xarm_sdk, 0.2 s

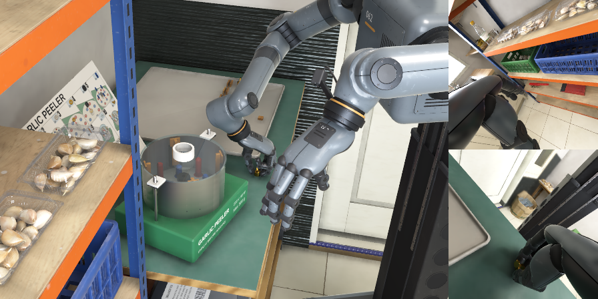R 335 -170 17, 0 0 -100, -99 10 0, 10, tips 17 31 124, 24 56 125, 6 58 125, -13 40 67. L 427 431 384, -1 -1 -100, -87 -50 1, 96, tips 17 13 122, 29 -106 123, 6 -107 125, -18 -107 121. Base. Camera 690 1153 958, -16 -83 -54, -98 17 3
right.set_servo_cartesian([334.9, -169.7, 17.2, 180.0, 0.0, -95.9])
right.set_gripper_position(85)
right.move_thumb(17.0, 30.9, 123.9)
right.move_index(24.3, 56.3, 125.0)
right.move_middle(5.6, 57.6, 124.8)
right.move_ring(-13.1, 40.3, 66.6)
left.set_servo_cartesian([427.3, 430.7, 384.2, 179.6, -0.1, -60.1])
left.set_gripper_position(850)
left.move_thumb(16.9, 12.6, 122.0)
left.move_index(29.1, -106.0, 123.5)
left.move_middle(5.6, -106.9, 124.6)
left.move_ring(-18.0, -107.0, 121.0)
base.move(0.0, 0.0, 0.0)

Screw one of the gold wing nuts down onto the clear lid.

right.set_servo_cartesian([335.0, -169.6, 16.9, 180.0, 0.0, -96.0])
right.set_gripper_position(0)
right.move_thumb(19.1, 50.1, 117.3)
right.move_index(23.3, 48.3, 121.4)
right.move_middle(5.6, 48.8, 119.9)
right.move_ring(-13.1, 40.3, 64.2)
left.set_servo_cartesian([427.4, 430.8, 384.1, 179.6, -0.1, -60.2])
